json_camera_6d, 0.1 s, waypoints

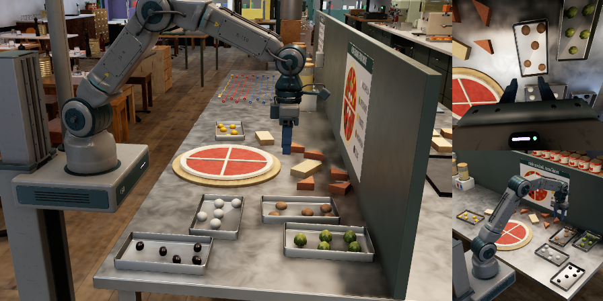R 156 -10 1161, -1 94 34, -8 34 -94, 43. Base. Camera 564, 0 -94 -34
{"arm": {"position": [0.156, -0.010, 1.161], "rotation": [0.997, 0.034, -0.071, -0.078, 0.337, -0.938], "gripper": 0.043}, "base": [0.000, 0.000, 0.000]}

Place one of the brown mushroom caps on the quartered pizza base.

{"arm": {"position": [0.201, 0.049, 1.155], "rotation": [0.993, 0.043, -0.110, -0.118, 0.334, -0.935], "gripper": 0.043}, "base": [0.000, 0.000, 0.001]}
